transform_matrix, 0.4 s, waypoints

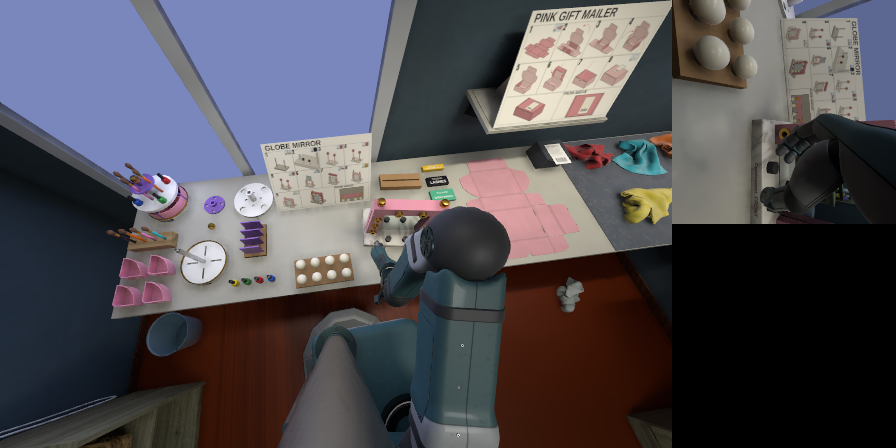R 172 413 98, 51 22 -83, -40 92 0, 44, tips 15 17 124, 24 76 125, 6 76 125. Base. Head 80 67. Camera -49 230 913, 7 38 -92, 99 -17 0
matrix: -0.761 -0.397 0.513 0.172 -0.329 0.918 0.224 0.413 -0.560 0.002 -0.829 0.098; gripper: 0.044; thumb: 0.015 0.017 0.124; index: 0.024 0.076 0.125; middle: 0.006 0.076 0.125
base: 0.000 0.000 0.000
head: 1.398 1.169

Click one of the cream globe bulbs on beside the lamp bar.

matrix: -0.762 -0.395 0.514 0.171 -0.327 0.919 0.222 0.414 -0.560 0.001 -0.829 0.098; index: 0.024 0.077 0.125
base: 0.000 0.000 0.191
head: 1.397 1.169
